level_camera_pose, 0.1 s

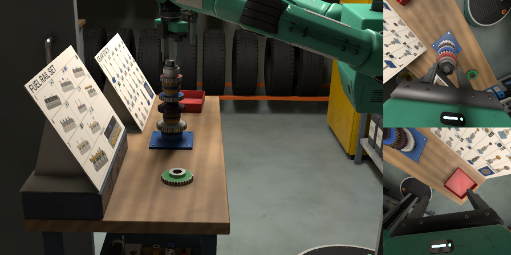R -31 365 1823, 0 100 0, -69 0 73, 98. L -60 381 1565, 0 100 0, 67 0 -75, 48. Camera 1540, 0 36 93, 100 -1 0
R492591706500600500431500573098 L485595641500600500567500425048

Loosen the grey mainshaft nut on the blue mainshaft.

L485596641500600500521500402048
